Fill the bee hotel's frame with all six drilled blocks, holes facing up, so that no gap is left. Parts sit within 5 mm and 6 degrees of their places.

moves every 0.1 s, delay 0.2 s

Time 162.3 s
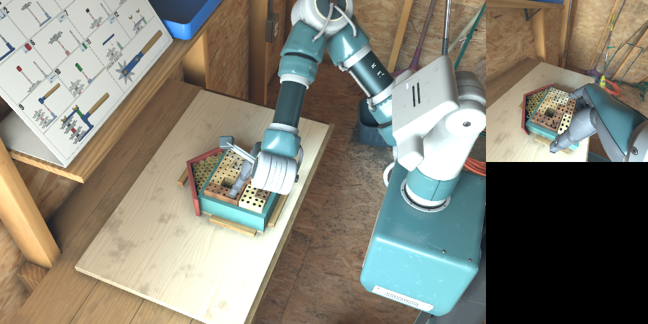C549 R498720434458589518537499593069t515489623i515602625m506544574r490540566l478539560e536635463

done
